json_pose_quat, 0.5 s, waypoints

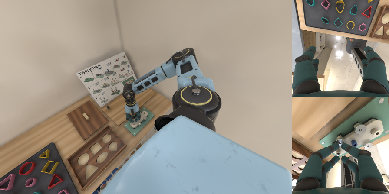R 338 -283 75, -16 16 -97, -70 -71 0, 4, tips 19 -10 131, 19 10 131, -19 10 131, -19 -10 131. L 327 363 288, 0 0 -100, 0 -100 0, 112, tips 19 66 131, 19 -66 131, -19 -66 131, -19 66 131. Base. Head -56 51. Camera 95 -63 689, 35 -53 -77, -83 -56 0
{"right": {"position": [0.338, -0.283, 0.075], "rotation": [0.045, -0.919, 0.377, 0.104], "gripper": 0.004, "thumb": [0.019, -0.010, 0.131], "index": [0.019, 0.010, 0.131], "middle": [-0.019, 0.010, 0.131], "ring": [-0.019, -0.010, 0.131]}, "left": {"position": [0.327, 0.363, 0.288], "rotation": [0.000, 1.000, 0.000, -0.001], "gripper": 0.112, "thumb": [0.019, 0.066, 0.131], "index": [0.019, -0.066, 0.131], "middle": [-0.019, -0.066, 0.131], "ring": [-0.019, 0.066, 0.131]}, "base": [0.000, 0.000, 0.000], "head": [-0.982, 0.882]}

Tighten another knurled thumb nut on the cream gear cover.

{"right": {"position": [0.336, -0.303, 0.076], "rotation": [-0.027, -0.963, -0.246, 0.109], "ring": [-0.019, -0.010, 0.130]}}
